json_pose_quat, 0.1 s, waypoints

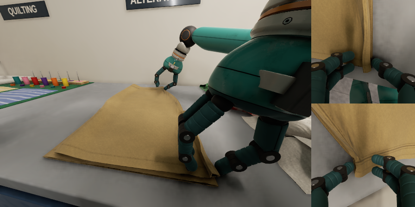R 670 -248 795, 38 30 -88, 41 79 45, 29, tips 0 -24 145, 12 22 147, -12 22 147. L 252 -137 788, 13 21 -97, -48 -84 -25, 29, tips 0 23 145, 12 -22 146, -12 -22 147. Base. Head -20 23. Camera 179 -32 918, 86 -32 -39, -34 -94 0
{"right": {"position": [0.670, -0.248, 0.795], "rotation": [0.150, 0.254, 0.935, 0.199], "gripper": 0.029, "thumb": [0.000, -0.024, 0.145], "index": [0.012, 0.022, 0.147], "middle": [-0.012, 0.022, 0.147]}, "left": {"position": [0.252, -0.137, 0.788], "rotation": [0.121, -0.958, 0.257, -0.037], "gripper": 0.029, "thumb": [0.000, 0.023, 0.145], "index": [0.012, -0.022, 0.146], "middle": [-0.012, -0.022, 0.147]}, "base": [0.000, 0.000, 0.000], "head": [-0.351, 0.400]}

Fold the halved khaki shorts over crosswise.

{"right": {"position": [0.663, -0.261, 0.796], "rotation": [0.146, 0.258, 0.935, 0.194], "gripper": 0.030, "thumb": [0.000, -0.025, 0.145], "index": [0.012, 0.023, 0.146], "middle": [-0.012, 0.023, 0.147]}, "left": {"position": [0.246, -0.150, 0.790], "rotation": [0.115, -0.959, 0.257, -0.034], "gripper": 0.030, "thumb": [0.000, 0.024, 0.146], "index": [0.012, -0.023, 0.146], "middle": [-0.012, -0.023, 0.147]}, "head": [-0.355, 0.407]}
